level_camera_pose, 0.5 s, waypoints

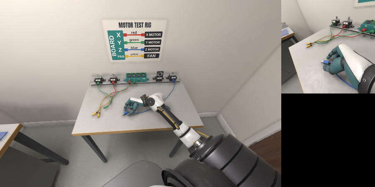R -77 609 421, -60 69 -41, -56 0 83, 14, tips 15 27 125, 15 67 125, 7 44 74, -10 40 66, -21 39 60. Base. Head -34 45. Camera 631, 1 72 69, 100 -2 0
R481652355440569459444500583014t500500500i500500500m500500500r500500500l500500500 B500500500 E500500

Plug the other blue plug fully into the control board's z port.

R481655355441569460443499582012t500503500i500498500
